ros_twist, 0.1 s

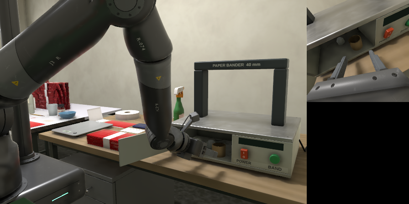R 355 546 55, 26 85 -45, 96 -29 0, 68. Camera 662 -183 343, -57 81 -14, 82 58 -2

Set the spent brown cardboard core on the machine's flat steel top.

twist: {linear: {x: -0.001, y: 0.002, z: -0.006}, angular: {x: 0.00, y: 0.00, z: 0.03}}
gripper: {position: 0.068}
